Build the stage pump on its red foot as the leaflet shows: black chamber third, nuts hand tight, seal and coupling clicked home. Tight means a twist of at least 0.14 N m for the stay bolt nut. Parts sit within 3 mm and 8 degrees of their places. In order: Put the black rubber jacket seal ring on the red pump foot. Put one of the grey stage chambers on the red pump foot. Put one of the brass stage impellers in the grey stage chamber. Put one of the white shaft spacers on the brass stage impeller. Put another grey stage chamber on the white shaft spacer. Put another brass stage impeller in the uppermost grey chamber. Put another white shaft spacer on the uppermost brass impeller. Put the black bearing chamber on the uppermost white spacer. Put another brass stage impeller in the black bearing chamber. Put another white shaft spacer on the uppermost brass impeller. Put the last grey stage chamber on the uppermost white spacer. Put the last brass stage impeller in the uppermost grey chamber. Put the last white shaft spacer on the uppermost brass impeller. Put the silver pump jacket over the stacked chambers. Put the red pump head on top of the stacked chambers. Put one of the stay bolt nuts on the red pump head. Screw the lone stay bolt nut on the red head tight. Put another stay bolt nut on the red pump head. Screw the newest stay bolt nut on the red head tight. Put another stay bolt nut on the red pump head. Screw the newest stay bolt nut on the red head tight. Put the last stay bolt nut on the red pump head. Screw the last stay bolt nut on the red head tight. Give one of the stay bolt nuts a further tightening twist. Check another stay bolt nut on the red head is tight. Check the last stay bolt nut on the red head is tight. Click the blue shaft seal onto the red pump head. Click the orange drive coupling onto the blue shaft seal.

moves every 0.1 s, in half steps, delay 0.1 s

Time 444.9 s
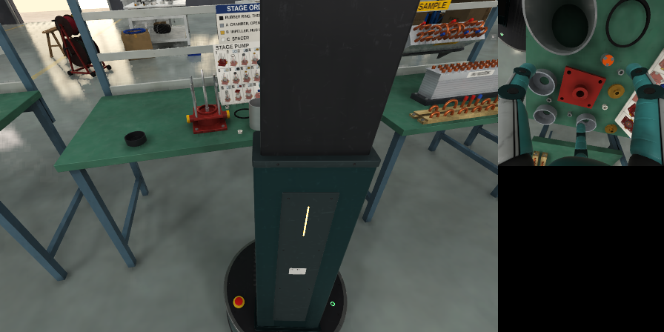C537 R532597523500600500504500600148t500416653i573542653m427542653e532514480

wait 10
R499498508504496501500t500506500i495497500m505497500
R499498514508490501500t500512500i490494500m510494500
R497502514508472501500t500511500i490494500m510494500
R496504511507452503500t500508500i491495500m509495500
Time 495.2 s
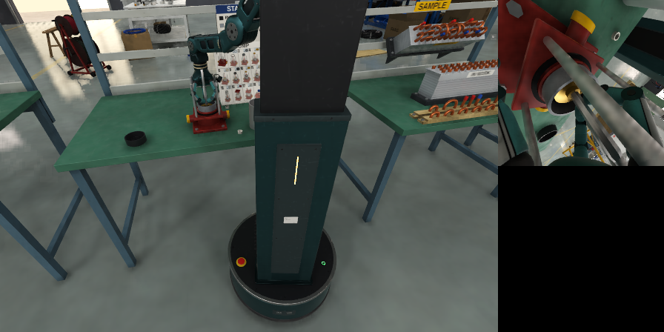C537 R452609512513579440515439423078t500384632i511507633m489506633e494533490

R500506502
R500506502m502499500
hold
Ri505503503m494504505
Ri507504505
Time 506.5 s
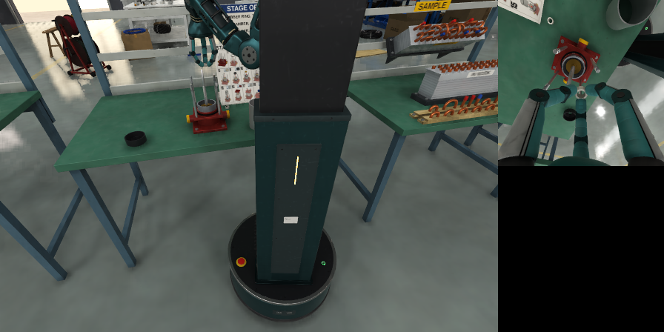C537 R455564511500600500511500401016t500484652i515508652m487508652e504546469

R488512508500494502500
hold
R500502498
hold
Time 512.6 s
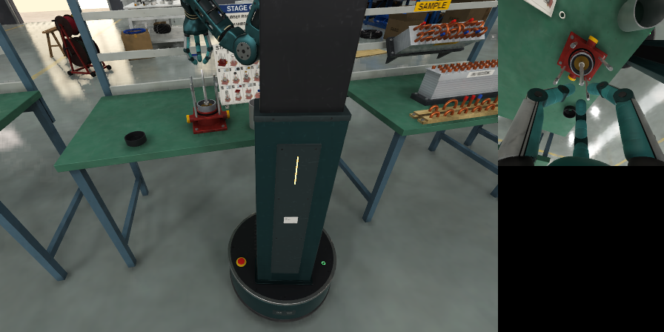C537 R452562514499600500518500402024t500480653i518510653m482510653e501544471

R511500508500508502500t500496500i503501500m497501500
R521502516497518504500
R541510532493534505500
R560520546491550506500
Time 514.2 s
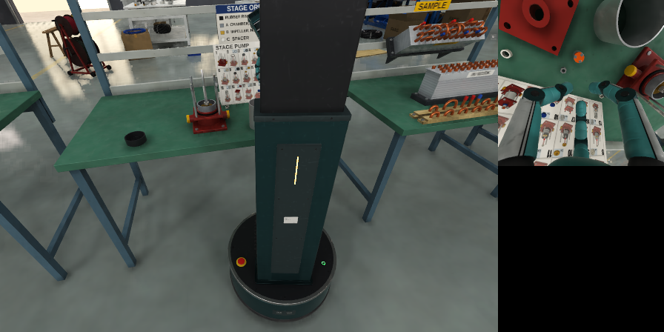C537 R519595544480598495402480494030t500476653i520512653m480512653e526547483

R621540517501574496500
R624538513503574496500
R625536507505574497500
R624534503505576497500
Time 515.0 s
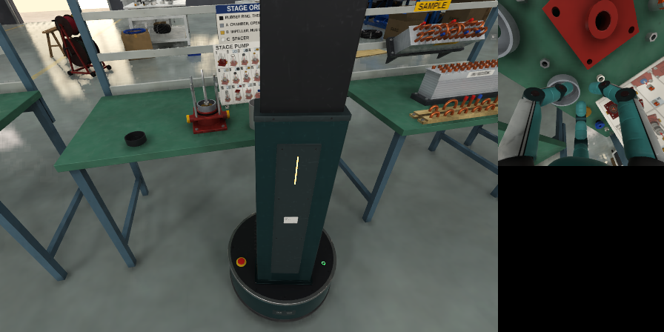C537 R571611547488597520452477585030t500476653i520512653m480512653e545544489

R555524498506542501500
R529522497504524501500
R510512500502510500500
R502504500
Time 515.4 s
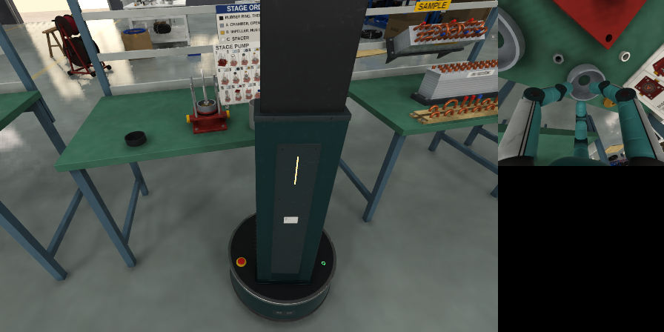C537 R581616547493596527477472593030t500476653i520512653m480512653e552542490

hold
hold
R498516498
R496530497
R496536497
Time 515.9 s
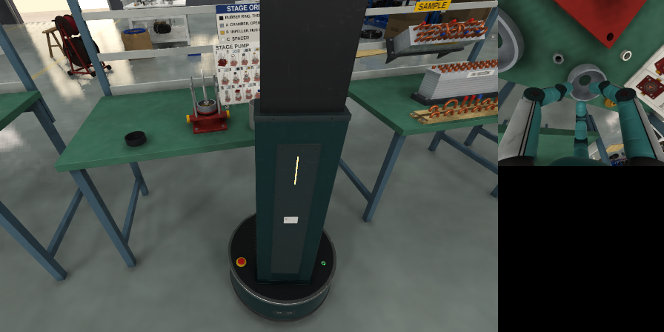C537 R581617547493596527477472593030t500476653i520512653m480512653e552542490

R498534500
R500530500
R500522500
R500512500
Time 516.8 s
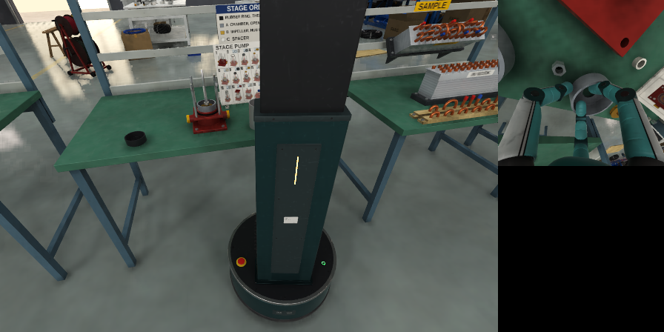C537 R581626547493596527477472593029t500476653i520511653m481511653e554540493

Ri495497500m505497500
Ri495497500m505497500
Ri495497500m505497500
Ri495497500m505497500
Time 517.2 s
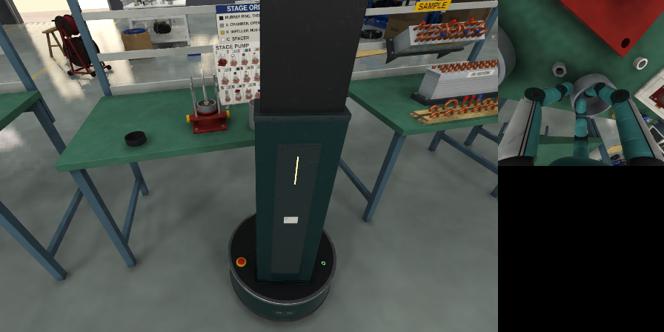C537 R581626546494596527478472593019t500477653i513508653m487508653e554540493

Ri495497500m505497500
Ri495497499m505497499
Ri495497499m505497499
Rt500509496i491495494m509495494
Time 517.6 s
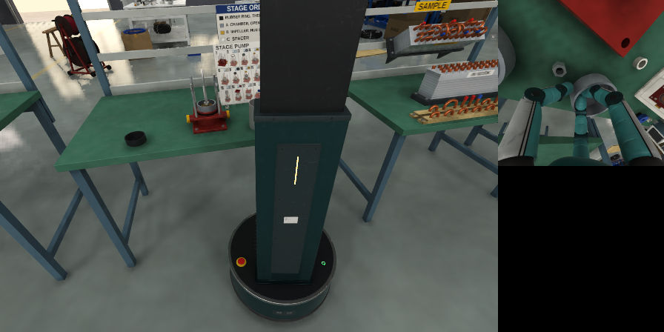C537 R581626546494596527478472593011t500477653i508504653m492504653e554540493

Rt500504500i497499500m503499500
Rt500504500i497498500
Rt500499500i497498498m503498498
Rt500507496i487493491m513493491
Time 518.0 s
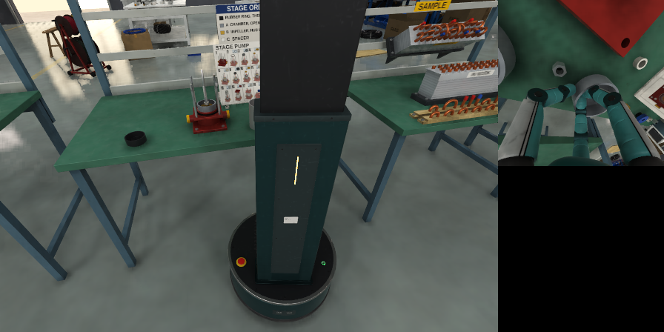C537 R581626546494596527478472593006t500482652i507504654m493504654e554540493

Rt500514493i479488484m521488484
Rt500518492i475486481m525486481
Rt500515492
hold
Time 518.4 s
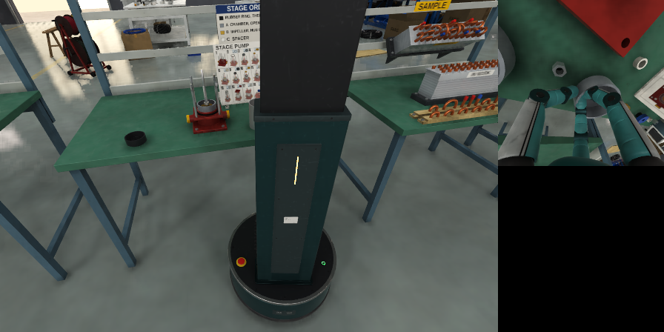C537 R581626546494596527478472593000t500487650i505503652m495503652e554540493

hold
R500486500t500513493
R500474500
R500464500t500511495i479488485m521488485
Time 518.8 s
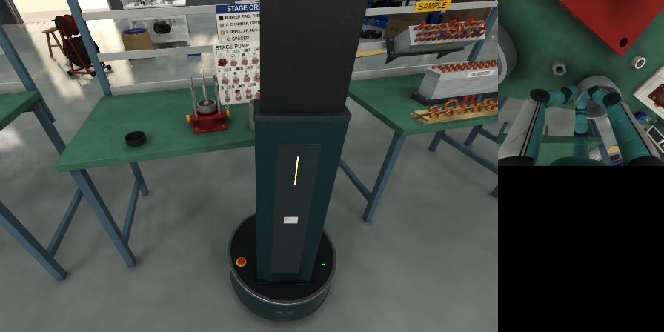C537 R581624546494596527478472594000t500487650i505503652m495503652e553540492

R500464500t500508496i483490488m518490488
R500476500t500510495i480489486m520488486
Rt500512494i478487484m522487484
Rt500514492i476486481m524486481
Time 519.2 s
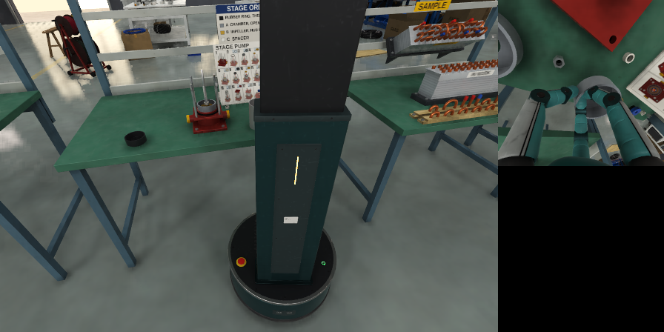C537 R581619546494596527478472593001t500487650i505503652m495503652e552542490

hold
R498498500500498500500m525486481
R494486499500494498500
R484470499499486496500
R462454497498468491500
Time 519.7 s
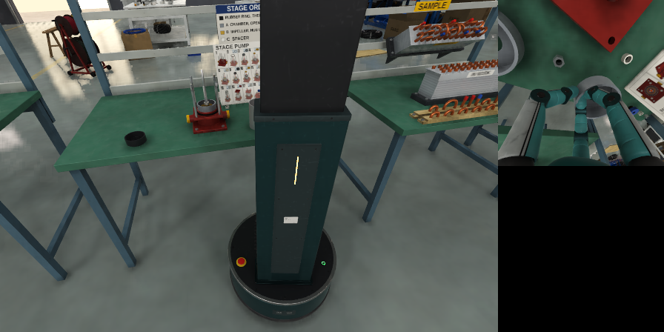C537 R580617546494596527475473593000t500487650i505503652m495503652e552542490

R439448490496448489500
R423446487496436487500
R415448486497432485500
R411450485496430487500
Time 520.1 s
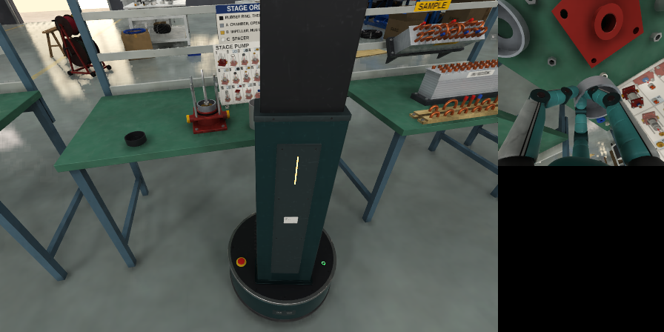C537 R567606545493597522440479577000t500487650i505503652m495503652e544546484

R410452483496428489500
R409452485496428489500
R407454484496428489500
R405454484498428491500
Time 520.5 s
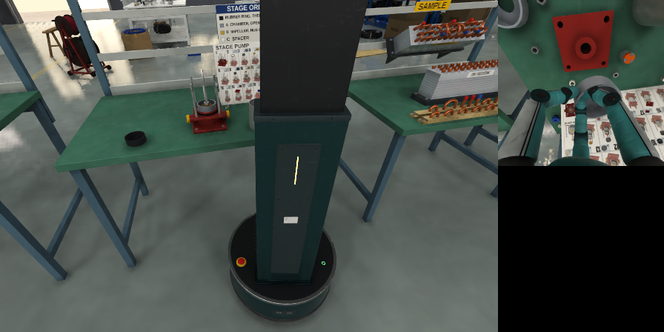C537 R548595541493599515408488537000t500487650i505503652m495503652e535549476

R404454482497428493500
R404452482495430495500
R404454482495430495500
R399454483494428497500
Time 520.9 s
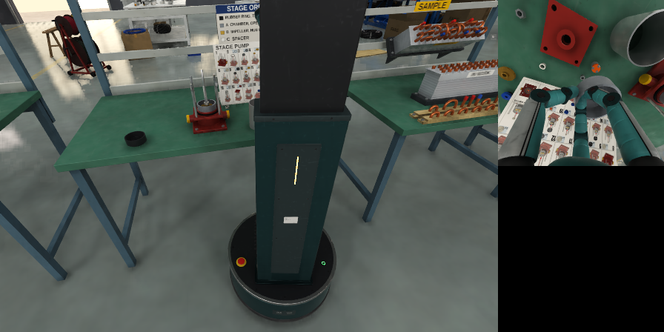C537 R528585538493599507401494486000t500487650i505503652m495503652e530550471

R399456483494428497500
R399454483494428499500
R400456481494428499500
R398454481494428501500
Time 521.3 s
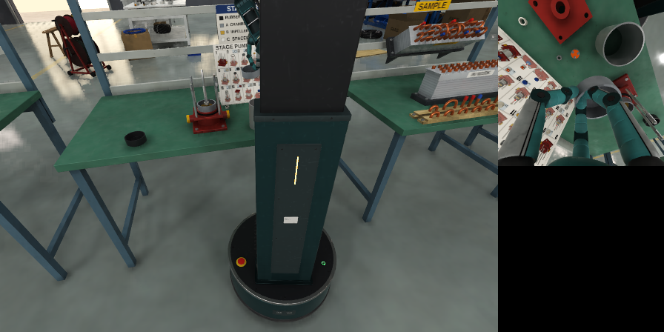C537 R506576534494600500422495438000t500487650i505503652m495503652e524550472

R396456478493430503500
R392454479491430502500
R388454479491430502500
R381456475489430504500
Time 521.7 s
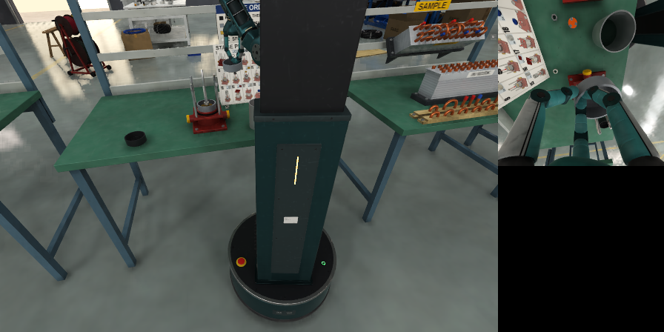C537 R484566530496600492463491408000t500487650i505503652m495503652e515547477

R377464473487432504500
R381478475487442502500
R392494477490454500500
R422510483494472501500
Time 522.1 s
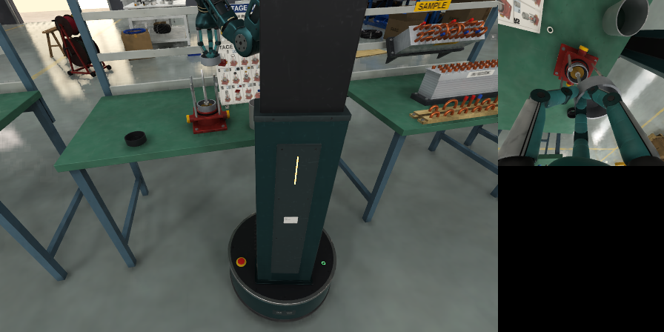C537 R459560524502598483508483402000t500487650i505503652m495503652e501540482

R457520490496486501500
R484516497
hold
Rt500508496i482489488m519489488
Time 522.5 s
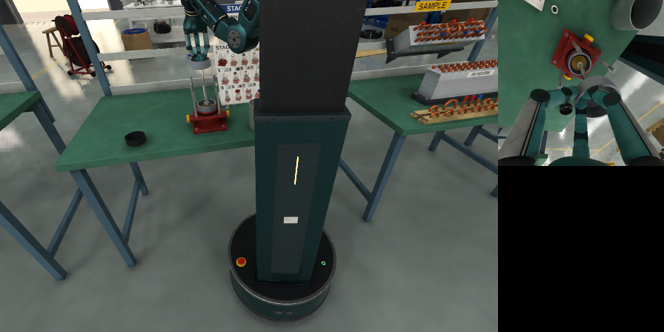C537 R450563522504598480518480404000t500487650i505503652m495503652e496538483

Rm518490488
R500502500
R500510502498500500500m519489487
R502522502494500499500t500509495
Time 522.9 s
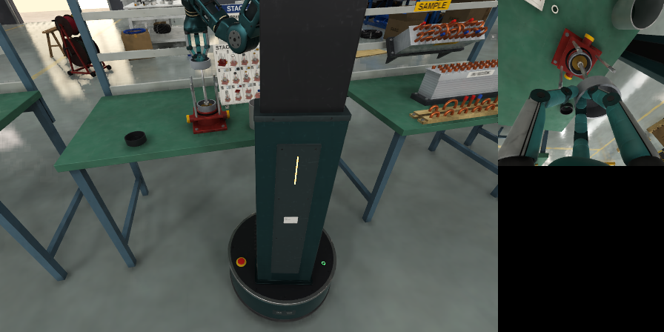C537 R450563522503598480518480404001t500486651i505503653m495503653e496538483

R502546502
R502568502496500501500
R500584500t500510495i480489486m520488486
R500590500498500500500t500512494i478487484m522487484
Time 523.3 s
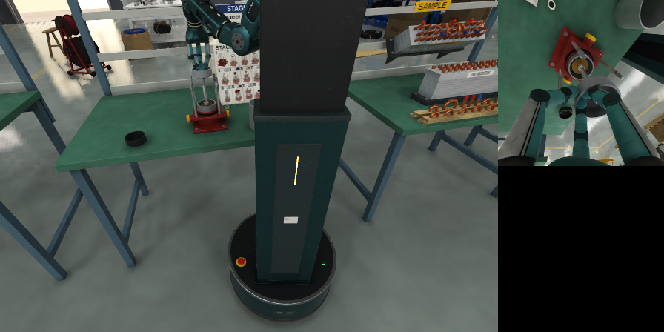C537 R450575523504597477518476405001t500486651i505503653m495503653e498539482

R500594498498500500500t500514493i476486482m524486482
R500592500498500500500t500514492i475486481m525485481
R500580500t500514492
R500562500m525485480
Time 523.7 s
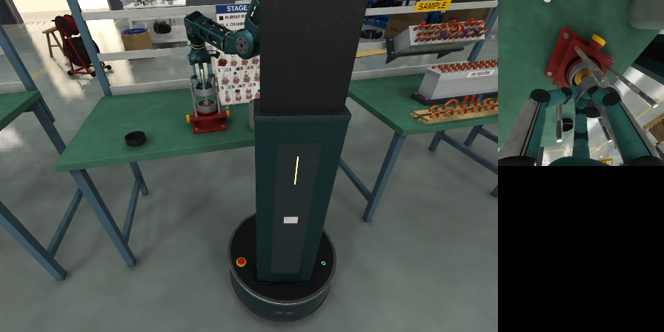C537 R450594523505597475518474405000t500487650i505503653m495503653e502542480

R500542498500500502500
R500526498
R502514502t500512494i478487484m523487484
R501508504t500509495i481489487m519489487
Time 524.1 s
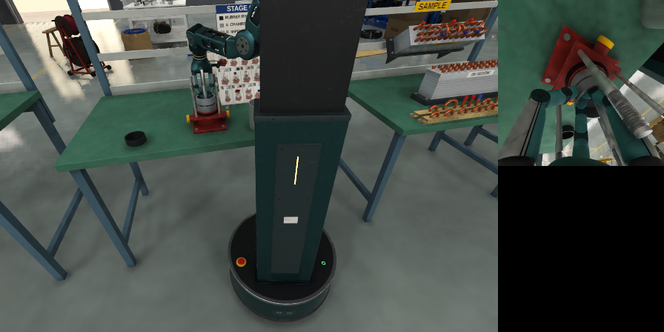C537 R450602523504597474518474405000t500487650i505503653m495503653e502542479

R500504502502500500500
R500502498504500501500t500511494i479488485m521488484
R501502496506500501500t500513493i477487483m523486482
R501502496t500515492i475485480m525485480
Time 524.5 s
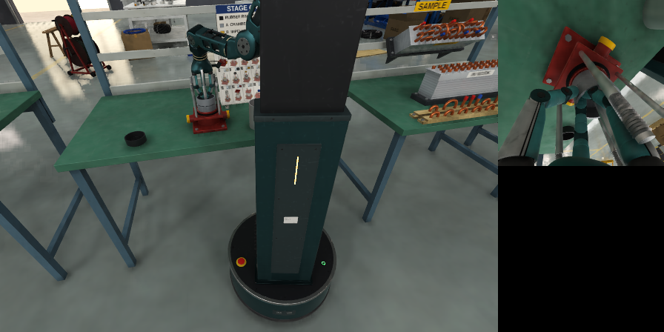C537 R450603523503597476518476405000t500487650i505503653m495503653e503542479

hold
Rt500514492
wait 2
Rt500494498
hold
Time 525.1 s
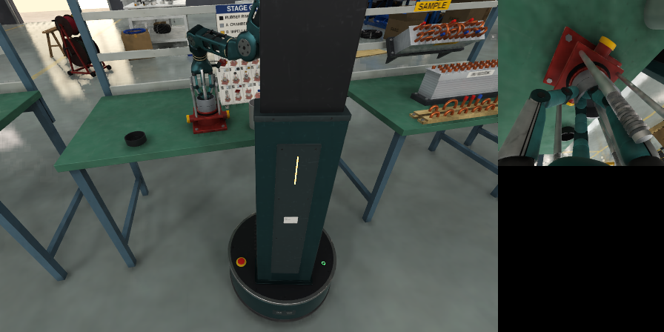C537 R450603523503597478518478404000t500487650i505503653m495503653e503543478

Rt500493498
R500502500t500492499
Rt500487502
R500500500
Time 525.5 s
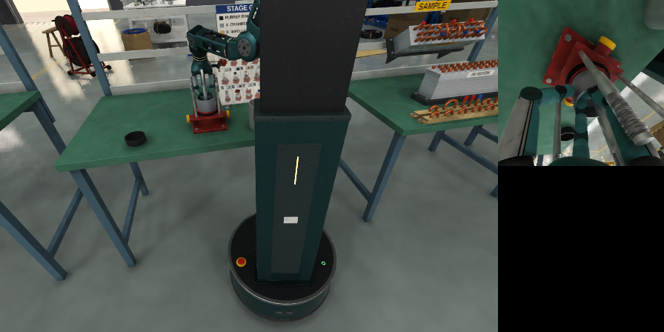C537 R450603522503597477518477404006t500478648i505503653m495503653e503543478

Rt500494502
hold
hold
R501492494
R502482490
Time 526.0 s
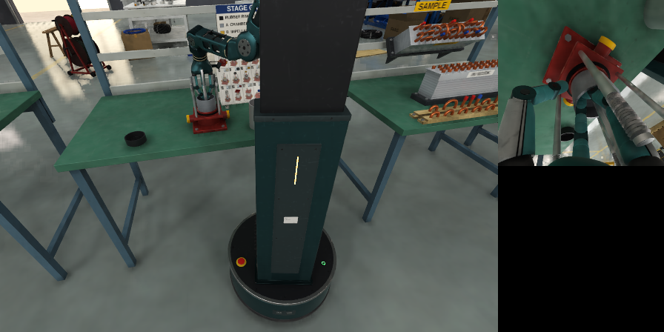C537 R450603522503597477518477404012t500468650i505503653m495503653e503543478

R501456492t500499501
R501430496t500498501
R500406498t500498501
R500392498t500498501
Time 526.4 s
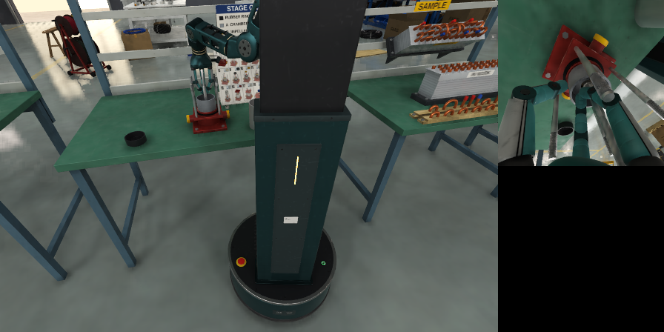C537 R451594521503597477518477404013t500467651i505503653m495503653e504543477

R500390500500500498500
R500398502
R500424502
R500450500
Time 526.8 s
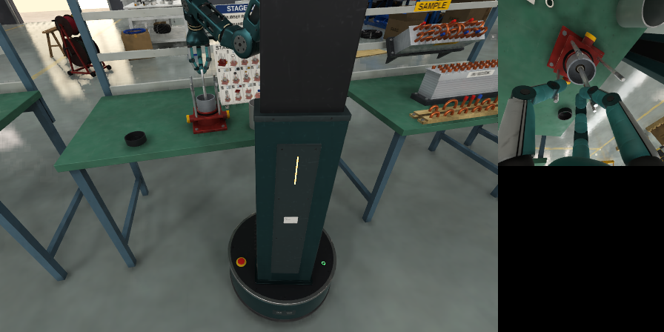C537 R451572521503598478518478404014t500465652i505503653m495503653e499540480

R500476498
hold
R500500500
hold
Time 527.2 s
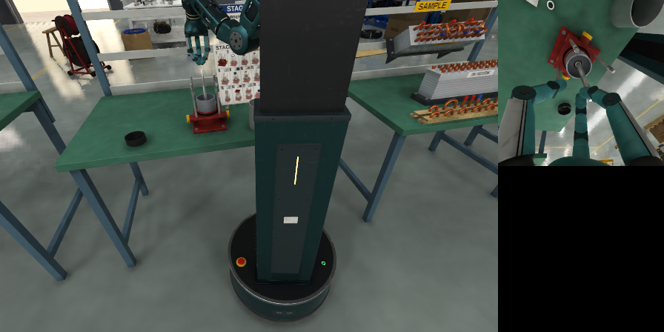C537 R451566521504597478518478404014t500465652i505503653m495503653e497539482

hold
hold
Rt500497501i483490487m518490487
Rt500486504i500500499m500500499
Rt500469504i535520507m465520507
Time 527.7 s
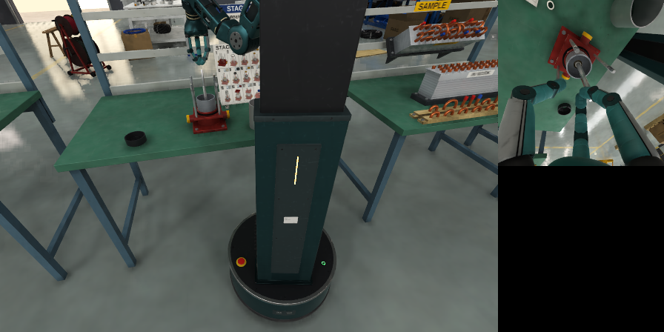C537 R451566521504597478518478404016t500463653i505503653m495503653e497539482

Rt500460500i557533504m439535503
Rt500469497i560534499m439535498
Ri538522493
Rt500493498i518511494m484509494
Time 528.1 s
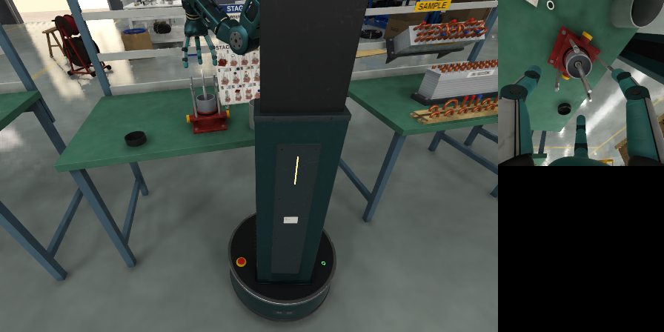C537 R451566521504597478518478404134t500421654i563536658m436537657e497539482

Rt500495499
Ri503502498
Rt500498499
R504500503502506500500t500512499i495497499m505497499
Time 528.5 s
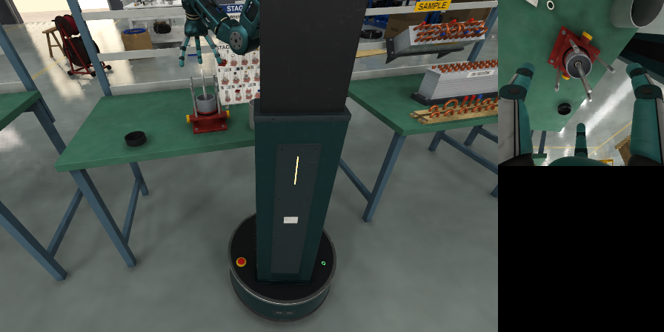C537 R451566521504597478518478404148t500414653i573542653m427542653e497539482

R510502510502516500500t500513500i490494500m510494500
R520508522504534503500t500511500i490494500m509495500
R534520535507556505500t500507500i490494500m509495500
R544528547511574506500t500506500i491495500m509495500
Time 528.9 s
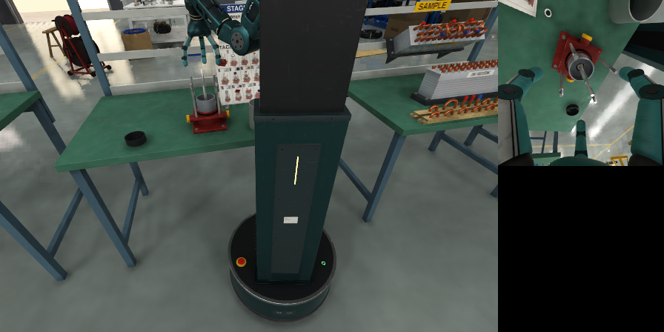C537 R453567524498598480501480402128t500428653i563536653m437536653e498539482

R551534554513584509500t500505500i490495500m509495500
R552536557510586512500t500505500i490494500m509495500
R552538557508588514500t500506500i490494500m509495500
R550538556505588515500t500507500i490494500m509495500
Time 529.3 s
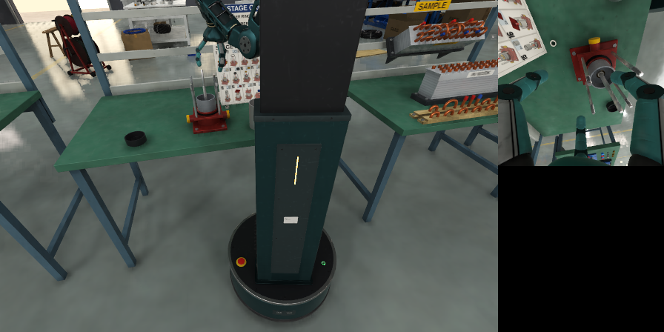C537 R464574536482598493445484418105t500436653i550529653m448530653e505542482

R551540554503588517500t500508500i490494500m509495500
R553538555502588521500t500508500i490494496m510494499
R555536555500586522500t500508500i490494491m510494495
R555536553498586522500t500508499i490494486m510494489
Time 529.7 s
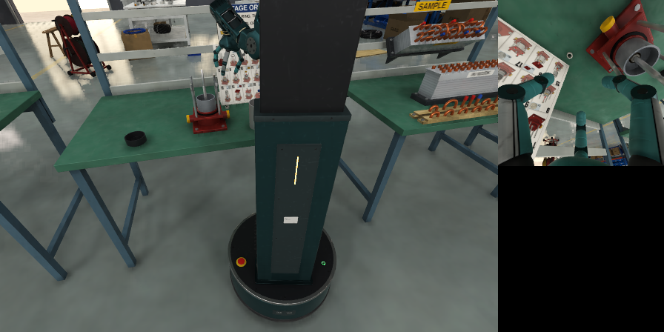C537 R474582547470595511409475466079t500446653i537522650m460523652e511544484

R555534551497586524500t500510498i490494488m510494485
R556530549495586526500t500512492i491495493m510494489
R556526549495584528500t500511489i492496497m510494494
R556522547493584527500t500512487i497498499m503498498
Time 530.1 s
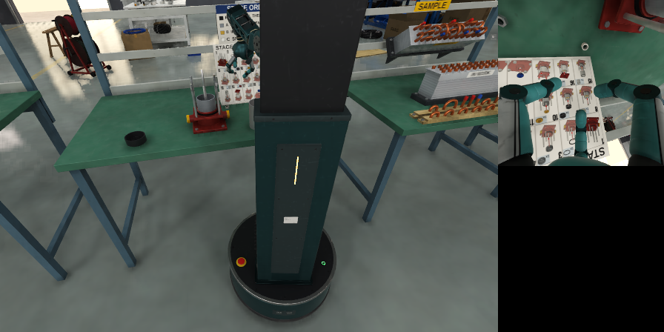C537 R486589559465589529413458525050t500460647i525514637m474515637e517544487

R557518543490584529500t500511492i497498500m504498500
R557512541488584530500t500509496m502499500
R558508538488584530500t500506499
R559502534484584530500t500496502i496498498m504498498
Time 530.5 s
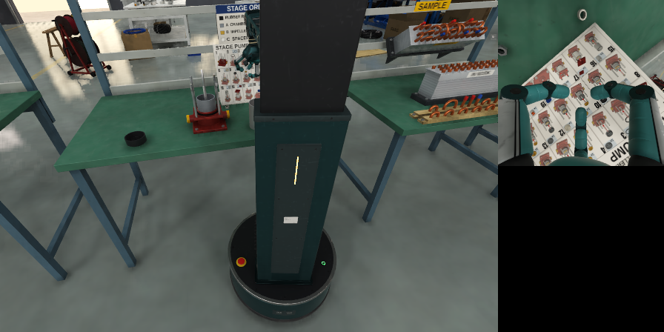C537 R498593568469585543454447571035t500473637i521512637m478513637e523543492

R561496530482582529500t500494501i500500499m501500500
R564490528480582529500t500501499i501501500
R564486526480582529500t500506498
R567480525478582528500
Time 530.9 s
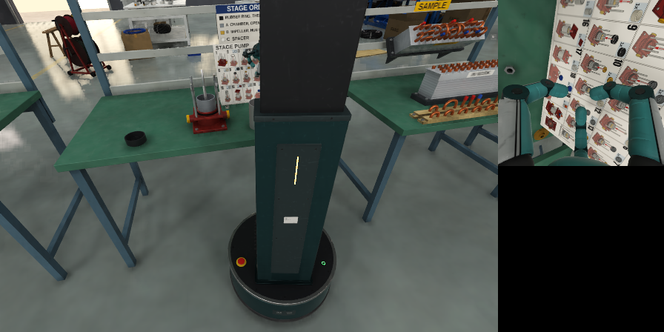C537 R512592574479585548516454587034t500471637i521512636m479512636e530541496

R571476524476582528500
R573472522477582526500
R575468522477582524500
R577466521475582524500
